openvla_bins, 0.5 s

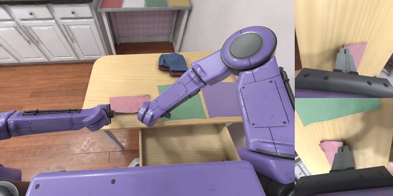R 2 64 675, -3 -1 100, 3 100 1, 2. L -206 78 667, -3 0 100, -5 -100 0, 3. Base. Head -3 58. Camera 1433, 0 -53 -85

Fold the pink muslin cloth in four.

128 130 128 131 128 128 3 128 130 128 129 129 128 6 128 128 128 128 128
